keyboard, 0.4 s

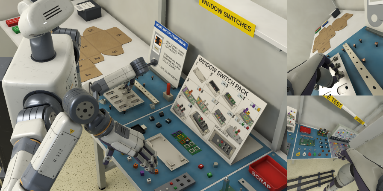R -36 847 782, 0 100 0, 100 0 -5, 96, tips 15 -12 123, 21 106 124, 4 106 125, -13 107 122, -28 104 102. L -76 1344 1736, -4 100 4, 60 6 -80, 2, tips 15 -35 124, 16 -59 125, 7 -45 63, -10 -43 56, -22 -41 51. Base. Camera 1392, 0 63 78, 100 0 0

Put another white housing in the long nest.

L> f11 s1 i1 j1 x2
